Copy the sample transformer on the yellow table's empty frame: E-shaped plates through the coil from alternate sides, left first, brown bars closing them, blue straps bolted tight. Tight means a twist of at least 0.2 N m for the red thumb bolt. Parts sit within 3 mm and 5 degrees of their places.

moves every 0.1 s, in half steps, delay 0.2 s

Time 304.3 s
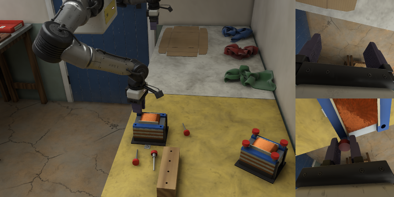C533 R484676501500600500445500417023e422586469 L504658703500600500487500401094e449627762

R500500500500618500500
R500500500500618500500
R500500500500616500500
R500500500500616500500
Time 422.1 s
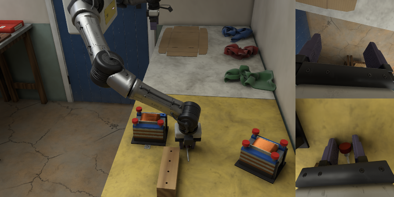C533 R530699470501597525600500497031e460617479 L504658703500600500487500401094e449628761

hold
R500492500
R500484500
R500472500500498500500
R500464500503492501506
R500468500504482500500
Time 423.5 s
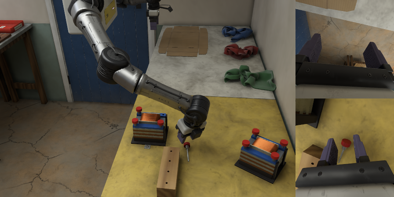C533 R529689470478593530583501556037e469615482 L504658703500600500487500401094e450628761

R494492496508428512500
R494492496506428513500
R496492495504428514500
R496494495502428514500
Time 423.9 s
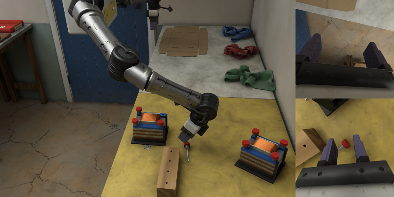C533 R527687470458589520544501590037e476615487 L504658703500600500487500401094e450628761

R498494495502428514500e519488507
R498496495499428513500
R501496493498430514500
R501500493495430513500
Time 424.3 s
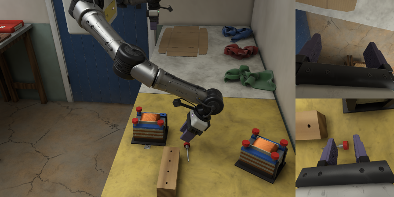C533 R527686469445584496494501600037e480613488 L504658703500600500487500401094e450628761

R501504493493428514500
R501506493492428512500
R504506494492428510500
R506504493489430509500e484484485
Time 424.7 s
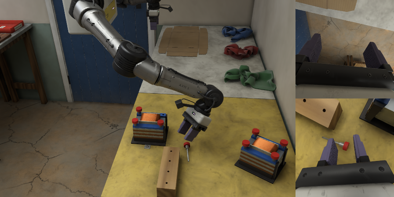C533 R527686467448577464445501584037e478612487 L504658703500600500487500401094e450628761

R506504493488430508500e484482483
R509504496488430508500
R507504497489434505500
R506506499491444504500
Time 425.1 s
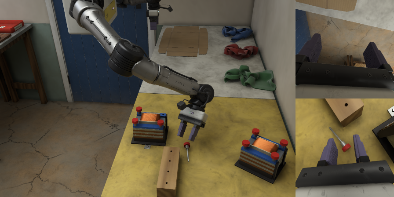C533 R528687466468571437411501546037e475609484 L505658703500600500487500401094e450628761

R505504498493454503500
R506502499495468502500
R504500498496482500500
R500502500497492499500
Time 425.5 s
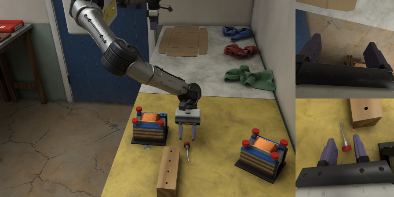C533 R530688466493566425400500509037e471608481 L504658703500600500487500401094e449628761

hold
R500500500
hold
hold
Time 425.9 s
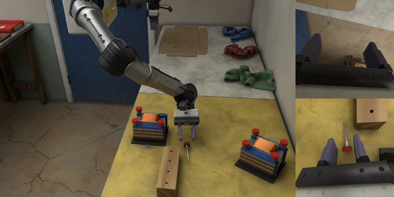C533 R530688466498564424400500503037e470608481 L504658703500600500487500401094e449628761

hold
R500506500
R500512500
R500520500
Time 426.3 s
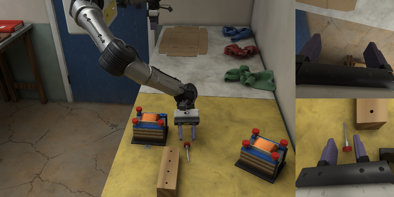C533 R530688465498564424400500504037e470608481 L504658703500600500487500401094e450628761

R500526500
R500526500
R500524500
R500518500
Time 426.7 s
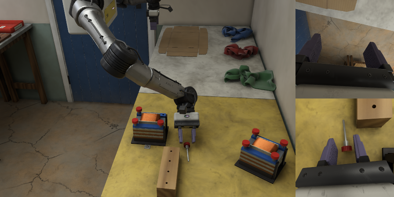C533 R530693465497564424400500504037e471610482 L504658703500600500487500401094e450628761

R500512500
R500506500
hold
hold
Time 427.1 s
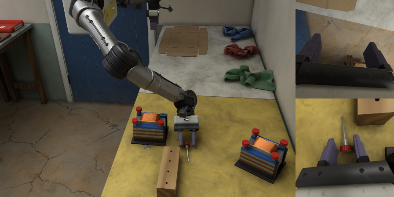C533 R530696465498564424400500504037e472612483 L504658703500600500487500401094e450628761

R500500500500500500463
hold
hold
hold
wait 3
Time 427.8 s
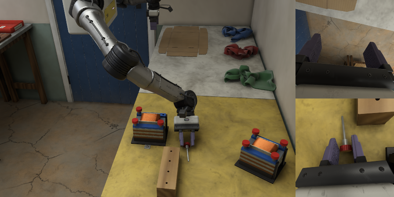C533 R530696465498564424400500503024e472612483 L504658703500600500487500401094e450628761

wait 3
R500494500
R500486500501498502500
R499474503505494502500
R499466507512488503500
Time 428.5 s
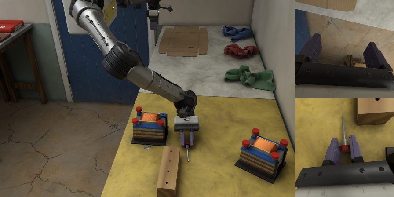C533 R530695466498564424400500503023e472611483 L504658703500600500487500401094e449628761

R497462512524478505500e462454469
R492460517532468508500
R489450525540460510500
R487444530548454513500 L500500500
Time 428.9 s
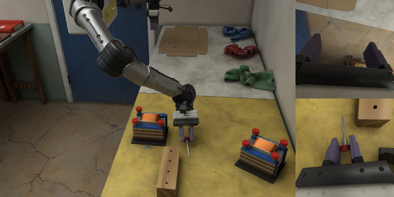C533 R529688468504573432400498491023e464603477 L504658703500600500487500401094e450629761

R488440532551450516500
R486438533548450520500
R484436533546450525500
R483436534546450530500
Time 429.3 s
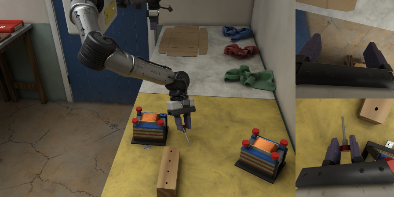C533 R527677473513592462409496459023e450594471 L504658703500600500487500401094e450629761

R478438534543450533500
R474442536539448537500
R471452542536448541500
R466466546532450542500
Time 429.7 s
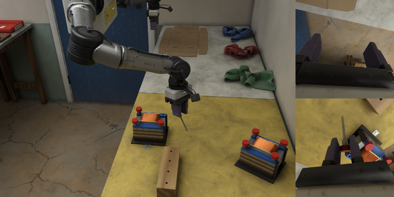C533 R522664480500600495430497428023e447590470 L504658703500600500487500401094e450629761

R463482550529450544500
R460496547522452545500e547498512
R463506543517458543500e548500513
R472508535511466534500e543506513
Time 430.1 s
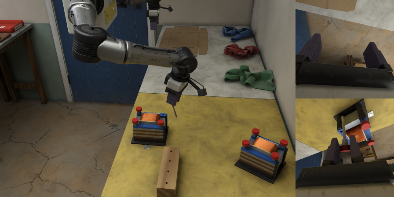C533 R515658490470595511461499408023e454590472 L504658703500600500487500401094e450629761

R481510522509476525500
R488508512505486515500
R494504505
hold
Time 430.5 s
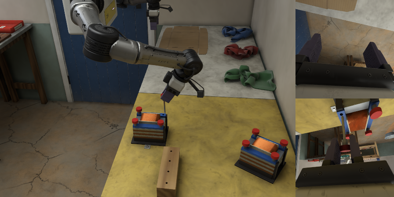C533 R510660496448585510482500402023e460591474 L504658703500600500487500401094e450629761

hold
hold
R500502500
hold
R500506500
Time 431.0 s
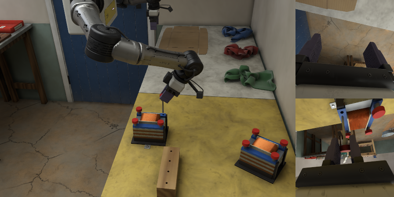C533 R509660496447584509483500401023e460591474 L504658703500600500487500401094e450629761

R502508499
R502512499
R500512500
R500512500
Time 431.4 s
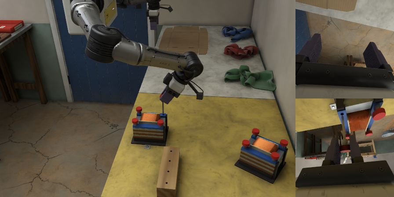C533 R510662496447584509483500401023e461592474 L504658703500600500487500401094e450629761

R500512500
R500512500
R500512500
R500512500
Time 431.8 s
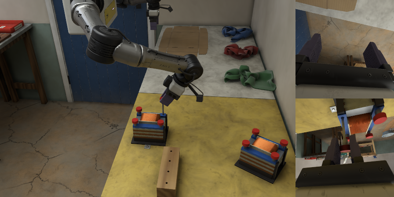C533 R509664496447584509483500401023e461593474 L504658703500600500487500401094e450629761

R500512500
R500510500
R500510500
R500512500
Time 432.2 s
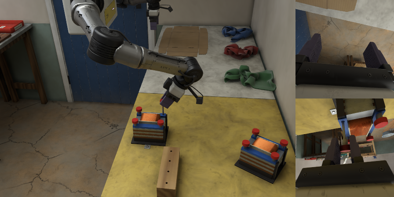C533 R509667496447584509483500401023e462594475 L504658703500600500487500401094e450629761

R500512500
R500512500
R500512500
R500512500
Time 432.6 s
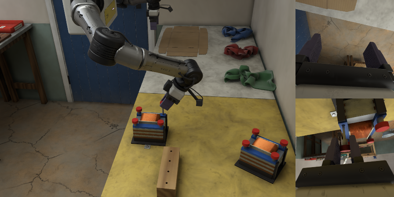C533 R509669496447584509483500401023e463595475 L504658703500600500487500401094e450629761

R500512500
R500512500
R500510500
R500510500
